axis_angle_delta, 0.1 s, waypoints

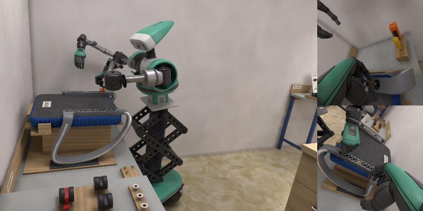R 470 -369 419, -1 0 -100, 16 99 0, 56, tips 15 12 124, 21 82 125, 4 82 125, -13 83 121, -28 84 110. L 341 -192 298, 1 1 -100, -50 87 1, 4, tips 17 -30 106, 19 -56 107, 7 -43 70, -10 -41 63, -21 -40 57. Base. Camera 612 1533 739, -37 -88 -30, -93 35 10

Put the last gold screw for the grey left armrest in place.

right position: 0.0 0.0 0.0; gripper: 5.7; thumb: 0.0 0.0 0.0; middle: 0.0 0.0 0.0; ring: 0.0 -0.1 0.0; little: 0.0 0.0 0.0
left position: 0.1 0.0 -0.9; rotation: 0.99 0.14 -0.01 1.3; gripper: 0.3; thumb: 0.0 -0.1 -0.1; index: 0.0 0.1 0.0; middle: 0.0 0.0 0.1; ring: 0.0 0.0 0.1; little: 0.0 0.0 0.0
base: 0.0 0.0 0.0
